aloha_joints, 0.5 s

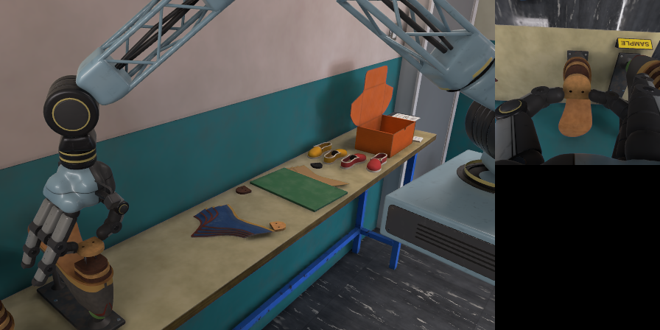R joints -46 47 11 83 -17 48 -32, 557 622 1006, 10 0 -99, -11 99 -1, 40, tips 0 -34 158, 30 106 172, 0 29 160, -30 98 175. Torso joints 592. Camera -156 871 1468, 67 -63 -39, -68 -74 1
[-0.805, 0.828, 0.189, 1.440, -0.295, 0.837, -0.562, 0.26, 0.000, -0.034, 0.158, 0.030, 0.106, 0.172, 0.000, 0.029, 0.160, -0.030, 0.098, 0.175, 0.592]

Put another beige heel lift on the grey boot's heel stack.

[-0.806, 0.844, 0.185, 1.441, -0.299, 0.821, -0.559, 0.16, 0.000, -0.027, 0.155, 0.030, 0.108, 0.170, 0.000, 0.018, 0.156, -0.030, 0.097, 0.176, 0.592]
